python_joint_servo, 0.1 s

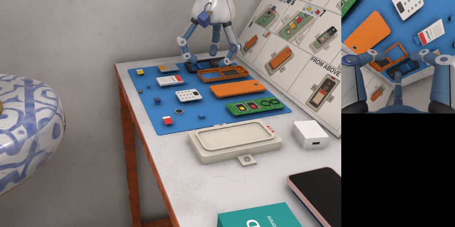R joints -8 38 2 91 0 52 -101, 558 89 48, -2 2 -100, -36 93 3, 56, tips 0 -36 138, 31 18 137, -31 18 137. Torso joints 452. Camera 228 -538 337, 30 80 -52, 93 -36 -1
arm.servo_j([-0.135, 0.657, 0.043, 1.593, -0.003, 0.905, -1.771])
arm.gripper.move(0.056)
arm.move_thumb(0.000, -0.036, 0.138)
arm.move_index(0.031, 0.018, 0.137)
arm.move_middle(-0.031, 0.018, 0.137)
torso.move(0.452)

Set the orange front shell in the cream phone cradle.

arm.servo_j([-0.131, 0.677, 0.046, 1.575, -0.018, 0.902, -1.798])
arm.gripper.move(0.057)
arm.move_thumb(0.000, -0.037, 0.137)
arm.move_index(0.031, 0.019, 0.138)
arm.move_middle(-0.031, 0.019, 0.138)
